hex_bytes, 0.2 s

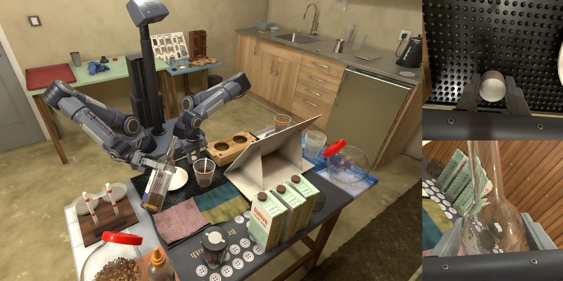R -153 590 657, 89 0 -45, -32 -71 -63, 74. L -81 758 912, 0 100 0, -84 0 -54, 32. Base. Camera 782, 0 58 82, 100 0 0

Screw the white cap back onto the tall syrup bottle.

8008008008008008006BF8067FB8097EB811800FFB800800800
